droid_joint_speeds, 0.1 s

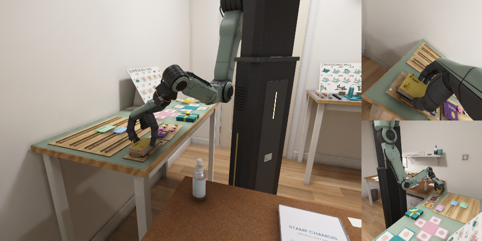R joints -114 10 101 -37 -98 66, -14 498 44, 0 1 -100, 79 62 1, 51, tips 20 19 149, 31 90 150, 8 90 150, -13 51 67. Torso joints 664. Base. Camera -705 721 342, 84 -46 -30, -49 -87 -1

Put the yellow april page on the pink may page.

[0.00, 0.00, 0.00, 0.00, 0.00, 0.00, 0.68, -0.012, -0.051, 0.011, 0.011, 0.014, 0.001, 0.002, 0.022, 0.011, 0.000, 0.000, 0.000, 0.000, 0.000, 0.000, 0.00]
